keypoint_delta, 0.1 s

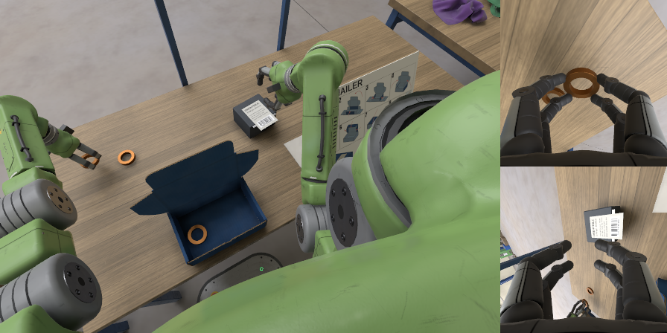R 55 502 501, -31 77 56, 36 64 -67, 34, tips 18 -25 146, 18 25 147, -18 25 147, -18 -25 146. L -534 692 387, 6 99 12, -90 0 43, 43, tips 19 26 146, 18 -33 146, -18 -26 146, -18 20 146. Base. Camera 1554, 0 89 46, 100 0 0

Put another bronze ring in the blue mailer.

R500500499499496503502502497t500500500i500500500m500500500r500501500 L514484495514500498481502501t500488496i501514497m501519494r501488496 B500500500
